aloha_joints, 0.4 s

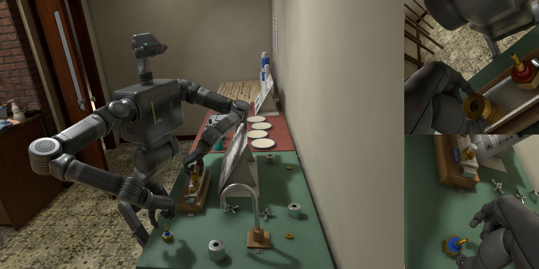R joints 45 85 -71 109 116 -50 -74, 313 -341 86, 0 0 -100, 19 98 0, 31, tips 15 15 124, 15 78 125, 6 43 74, -10 40 66, -21 39 60. L joints 69 15 -91 104 -76 77 106, 234 -38 109, -1 0 -100, 93 37 0, 23, tips 15 -19 124, 15 -70 125, 6 -44 72, -10 -40 64, -21 -39 58. Torso joints 373. Base. Camera 978 -911 747, -57 74 -36, 81 57 -11
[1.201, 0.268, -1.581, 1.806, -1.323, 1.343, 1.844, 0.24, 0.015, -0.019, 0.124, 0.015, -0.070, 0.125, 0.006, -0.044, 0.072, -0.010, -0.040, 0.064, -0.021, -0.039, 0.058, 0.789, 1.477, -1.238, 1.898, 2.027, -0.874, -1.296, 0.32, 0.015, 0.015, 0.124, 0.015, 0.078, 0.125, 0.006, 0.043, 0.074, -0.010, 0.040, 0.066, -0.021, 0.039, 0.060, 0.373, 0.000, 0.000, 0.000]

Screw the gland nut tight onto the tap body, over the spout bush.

[1.247, 0.093, -1.633, 1.667, -1.265, 1.611, 1.419, 0.08, 0.015, -0.034, 0.122, 0.017, -0.055, 0.122, 0.006, -0.044, 0.067, -0.010, -0.040, 0.059, -0.021, -0.039, 0.055, 0.789, 1.477, -1.238, 1.897, 2.029, -0.874, -1.299, 0.32, 0.015, 0.015, 0.124, 0.014, 0.079, 0.125, 0.006, 0.043, 0.074, -0.010, 0.040, 0.066, -0.021, 0.039, 0.060, 0.373, 0.000, 0.000, 0.000]
